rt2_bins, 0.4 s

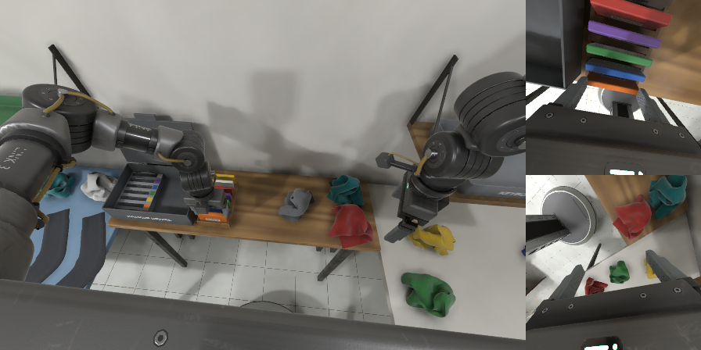R 377 -271 303, 1 0 -100, 94 -34 0, 110. L 443 212 88, 1 0 -100, 0 -100 0, 88. Base. Head 6 54. Camera 118 6 778, 58 6 -81, 10 -99 0

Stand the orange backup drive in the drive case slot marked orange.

0 128 128 128 128 128 128 0 128 128 131 128 128 128 51 128 128 128 128 128
